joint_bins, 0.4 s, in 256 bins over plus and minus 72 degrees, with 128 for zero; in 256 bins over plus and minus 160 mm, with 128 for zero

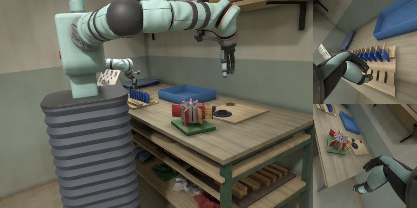R joints 29 91 -29 95 133 -67 -20, 439 -420 1153, 0 1 -100, 71 70 0, 52, tips 13 7 105, 17 72 105, 4 72 105. L joints -16 63 -8 121 50 -102 128, 292 483 957, 1 -1 -100, -42 -91 0, 15, tips 13 -25 104, 18 -53 105, 4 -53 105. Torso joints 401. Base. Camera -17 -1131 1286, 26 93 -27, 95 -29 -8

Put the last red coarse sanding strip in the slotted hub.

128 128 128 128 128 128 128 167 128 128 128 128 128 128 128 128 128 124 130 142 104 136 133 131 50 128 128 128 128 128 128 128 128 128 128 128 128 128
